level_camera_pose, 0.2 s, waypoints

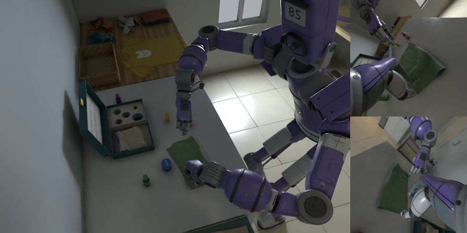R -8 869 762, -21 98 -2, 10 0 -100, 29, tips 15 17 124, 15 77 125, 6 43 74, -10 40 66. L 22 935 541, -27 96 -6, 27 1 -96, 13, tips 15 -27 124, 15 -67 126, 6 -44 74, -10 -40 66. Base. Camera 971, -3 72 69, 100 5 0
R498717441479598498510500400029t500500500i500500500m500500500r500500500 L506734385473596494527501404013t500500500i500500500m500500500r500500500 B500500500

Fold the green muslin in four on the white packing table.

R498717441479598498510500400028 L507726382476597498539507408014t500500499i499498500m500500499r500501500 B501500500
